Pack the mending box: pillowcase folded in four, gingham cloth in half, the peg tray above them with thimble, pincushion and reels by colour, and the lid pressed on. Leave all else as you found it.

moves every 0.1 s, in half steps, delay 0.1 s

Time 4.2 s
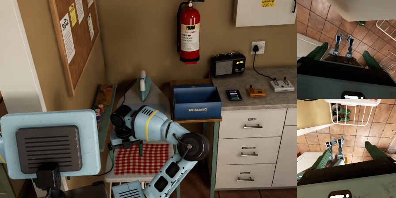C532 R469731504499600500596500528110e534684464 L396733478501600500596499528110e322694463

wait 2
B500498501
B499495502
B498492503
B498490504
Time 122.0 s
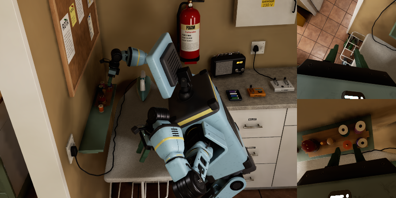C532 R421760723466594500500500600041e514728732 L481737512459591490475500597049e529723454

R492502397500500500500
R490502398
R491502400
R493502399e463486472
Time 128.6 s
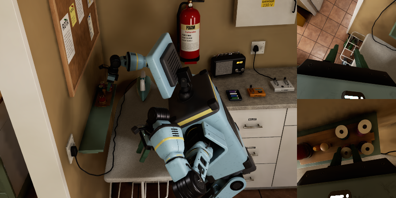C532 R419770726466594500501500600028e513731732 L481737512459591490475500597049e529723454

hold
R500504500500500500511
hold
hold
hold
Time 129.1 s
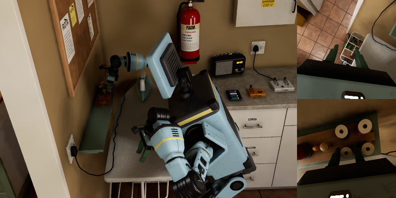C532 R419771726466594500501500600039e513731732 L481737512459591490475500597049e529723454

R504490498
R513464499
R517444495
R509444481499500498500
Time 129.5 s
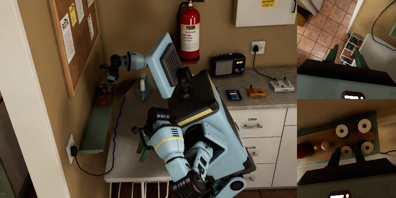C532 R419769726466594500501500600039e514731732 L481737512459591490475500597049e529723454

R492462460500502496500
R473480440500502496500e463476474
R467492436500500496500
R479498461
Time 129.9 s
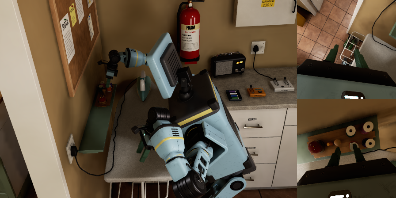C532 R420759720467595501502500600039e510726729 L481737512459591490475500597049e529723454

R495500487499500498500
hold
hold
hold
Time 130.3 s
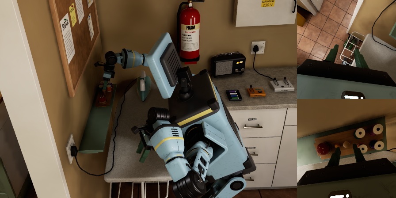C532 R416759713469595500502500600039e506725727 L481737512459591490475500597049e529723454

R493520499
R487538499
R485544500
R489534500
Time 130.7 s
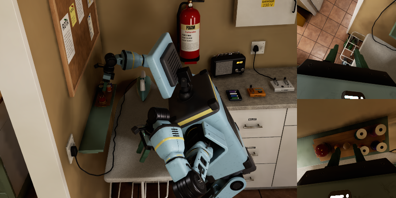C532 R415763713470595500502500600039e505727727 L481737512459591490475500597049e529723454

R496520500
hold
R500500500
hold
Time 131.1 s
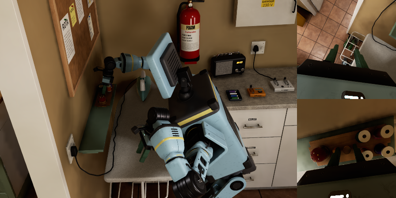C532 R413767713469595500502500600039e504728726 L481737512459591490475500597049e529723454

R500500500500500500461
hold
hold
hold
R500496500
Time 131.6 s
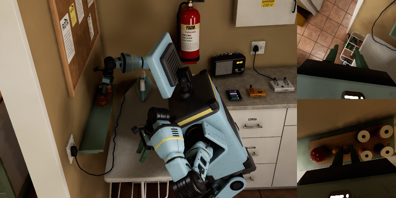C532 R413767713469595500502500600021e504728726 L481737512459591490475500597049e529723454

R504482500
R512466497
R533460486
R553464476
